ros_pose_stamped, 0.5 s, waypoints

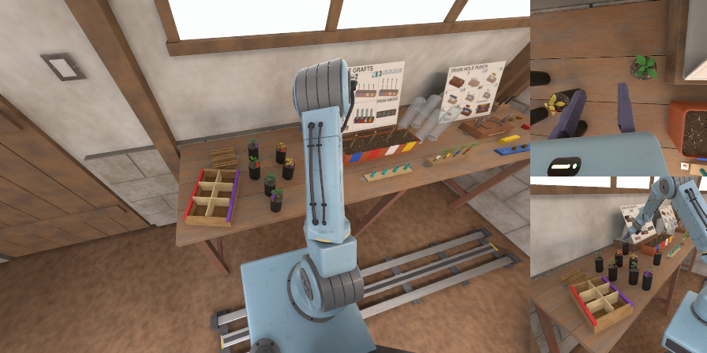R 642 -198 157, 57 12 -81, 20 -98 -1, 49. Camera 14 167 633, 62 -15 -77, -23 -97 0
pose: {position: {x: 0.6422, y: -0.1976, z: 0.1568}, orientation: {x: -0.947, y: -0.097, z: -0.305, w: 0.034}}
gripper: {position: 0.0486}

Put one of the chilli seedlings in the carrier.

pose: {position: {x: 0.6641, y: -0.2715, z: 0.1561}, orientation: {x: -0.949, y: -0.064, z: -0.308, w: 0.023}}
